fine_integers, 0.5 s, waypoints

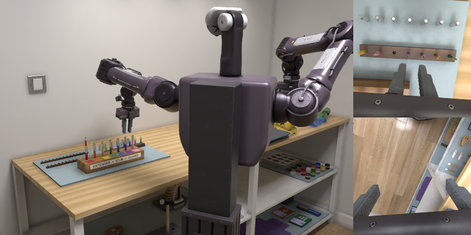R 490 -150 279, 0 0 -100, 0 100 0, 110. L 420 622 117, 7 13 -99, 87 -49 0, 20. Base. Camera -1082 -291 621, 89 38 -24, 39 -92 0
48994,-14951,27895,-2,-31396,30,11000,42023,62220,11738,-26352,-15442,-1979,2012,0,0,0

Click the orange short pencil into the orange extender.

49097,-14984,27841,1,-31406,30,11000,48025,60707,8851,-26974,-14580,-2017,2012,-11,9,-3
